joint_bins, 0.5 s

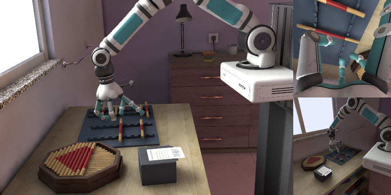R joints 3 46 88 0 54 -51, 627 -26 97, -13 1 -99, 67 74 -9, 47, tips 0 -38 140, 113 -37 129, 17 24 133, -16 22 133, -113 -37 129. Torso joints 713. Base. Camera 649 1249 588, -11 -94 -31, -99 13 -4

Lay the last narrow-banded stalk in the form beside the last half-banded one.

142 144 122 126 132 234 42 128 138 125 128 128 128 127 126 128 130 126 128 128 128 128 128 128 128 128
